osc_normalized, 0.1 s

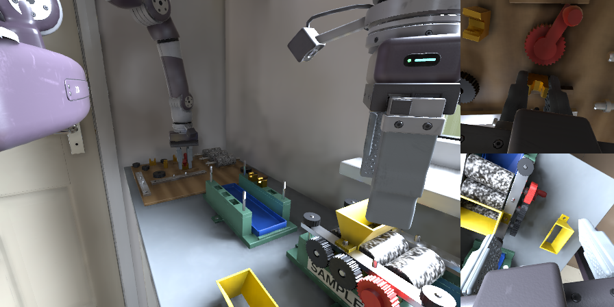R 401 -302 212, 0 0 -100, -81 -58 0, 94. L 399 352 30, -1 -1 -100, 99 -17 0, 23. Base. Camera 177 -414 304, 45 85 -28, 88 -47 0

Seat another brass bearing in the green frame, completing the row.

[0.000, 0.000, 0.000, 0.000, 0.000, 0.000, -1.00, 0.002, -0.001, 0.045, 0.000, 0.000, 0.000, 0.99, 0.000, 0.000, 0.000]
